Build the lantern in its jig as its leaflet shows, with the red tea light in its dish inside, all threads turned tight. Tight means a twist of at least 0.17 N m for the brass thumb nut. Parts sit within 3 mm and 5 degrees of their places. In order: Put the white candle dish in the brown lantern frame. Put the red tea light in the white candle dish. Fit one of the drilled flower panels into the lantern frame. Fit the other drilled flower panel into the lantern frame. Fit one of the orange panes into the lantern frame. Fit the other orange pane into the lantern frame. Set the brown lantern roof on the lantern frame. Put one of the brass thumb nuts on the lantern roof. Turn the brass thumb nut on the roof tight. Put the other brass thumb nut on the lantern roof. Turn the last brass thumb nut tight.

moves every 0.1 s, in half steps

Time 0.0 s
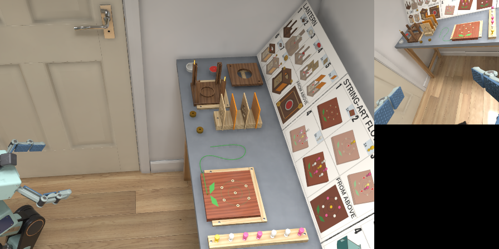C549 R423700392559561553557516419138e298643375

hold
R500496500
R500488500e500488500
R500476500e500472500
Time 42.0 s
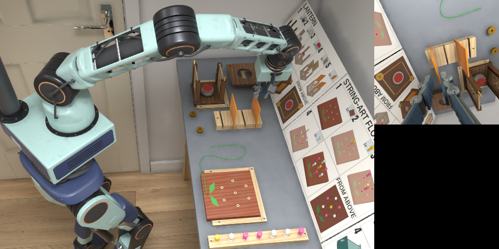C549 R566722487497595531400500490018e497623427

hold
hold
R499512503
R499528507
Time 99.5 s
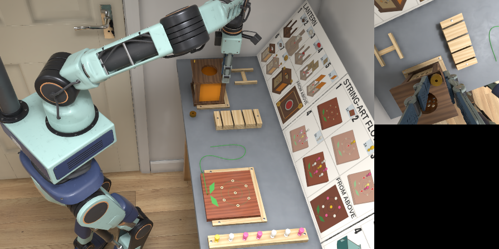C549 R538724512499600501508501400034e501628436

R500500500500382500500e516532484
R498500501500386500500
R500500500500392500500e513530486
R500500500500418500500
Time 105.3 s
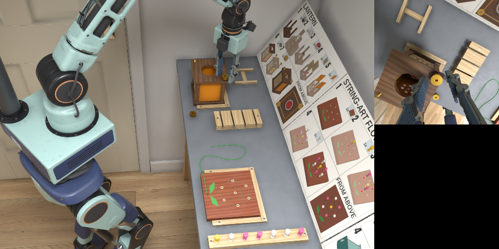C549 R538724512499600501574502433042e475606474

R469468481500472500500e477468470
R441472464500448500500e463454454
R416482446500426500500e449446444
R399502437500412500500e444450444
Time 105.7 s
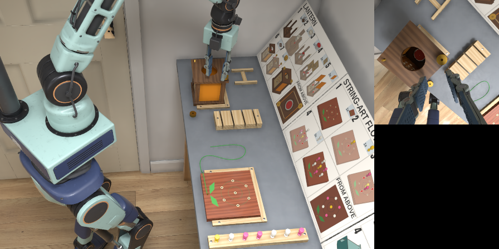C549 R526719505499600501593501463042e467597465

R408544443498420501500e470474462
R429582457498438501500
R463598479499466503500
R487590493499488503500
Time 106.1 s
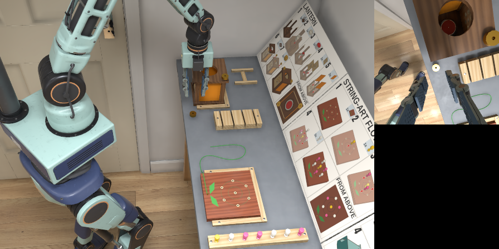C549 R511733496500600501600500509042e466596461

R499564498
R500540500
R500518500
hold
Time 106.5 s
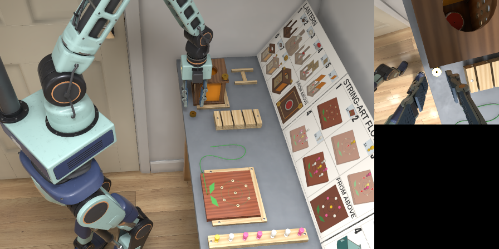C549 R511743496499600500600501509042e472601465

hold
hold
R500512500
R500528500
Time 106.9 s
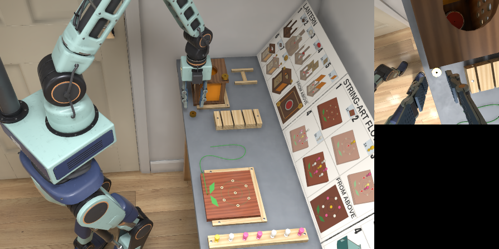C549 R511744496499600500600501509042e473601465

R500548500
R500558500
R500550500
R499532498
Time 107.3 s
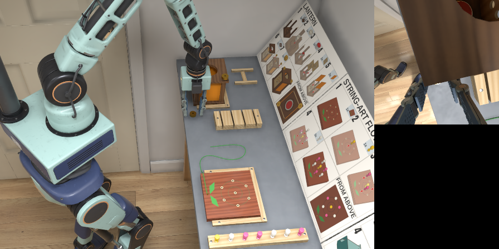C549 R511755496499600500600501509042e479607469

R499516498
hold
hold
hold
R500486500
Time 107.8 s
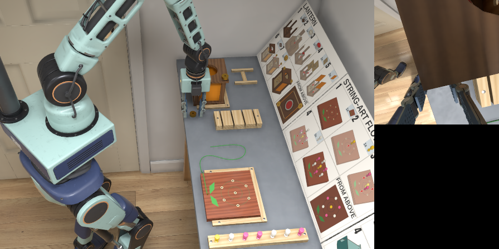C549 R511757495499600500600501509042e480608470

R500472500
R500454500
R500442500e471466472
R500448500
